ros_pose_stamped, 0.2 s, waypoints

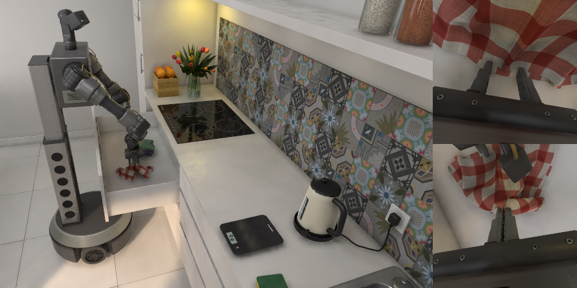R 328 -78 123, 0 21 -98, 100 1 0, 2. L 332 53 14, 0 -9 -100, -100 -4 0, 43. Base. Camera 202 -1917 1323, 31 81 -50, 94 -32 6
right_pose: {position: {x: 0.3276, y: -0.0785, z: 0.1227}, orientation: {x: -0.700, y: -0.706, z: -0.073, w: 0.073}}
right_gripper: {position: 0.0021}
left_pose: {position: {x: 0.3319, y: 0.0535, z: 0.0142}, orientation: {x: 0.722, y: -0.691, z: 0.032, w: 0.031}}
left_gripper: {position: 0.0430}
base: {forward: 0.0000, left: 0.0000, turn_left: 0.000}

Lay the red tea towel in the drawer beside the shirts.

right_pose: {position: {x: 0.3286, y: -0.0783, z: 0.1221}, orientation: {x: -0.700, y: -0.706, z: -0.073, w: 0.074}}
right_gripper: {position: 0.0000}
left_pose: {position: {x: 0.3314, y: 0.0532, z: 0.0105}, orientation: {x: 0.722, y: -0.691, z: 0.032, w: 0.032}}
left_gripper: {position: 0.0330}
